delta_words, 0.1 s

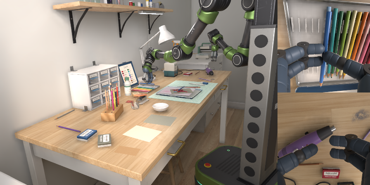R 629 316 1883, 0 100 0, -51 0 -86, 17, tips 0 -18 130, 12 17 131, -12 16 131. L 41 413 1627, -5 99 -11, -55 -12 -83, 0, tips 0 8 128, 12 -8 131, -12 -8 130. Base. Camera 1188, -2 28 96, 100 6 0

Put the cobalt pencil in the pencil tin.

R right 0 tipaway 0t500500500i500500500m500501500 L right 3 down 6 away 4 ccw 2t500488492i500512493m500512492 B500500500
